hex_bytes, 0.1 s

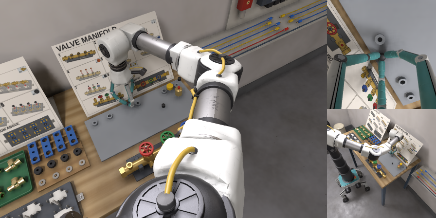R -171 739 574, 0 100 0, -46 0 -89, 10, tips 0 -10 199, 11 7 199, -10 6 199. Base. Camera 769, -3 81 59, 100 3 0

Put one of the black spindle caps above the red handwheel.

8A1887775800800800FFF8008008007F47F3807800800800800800800
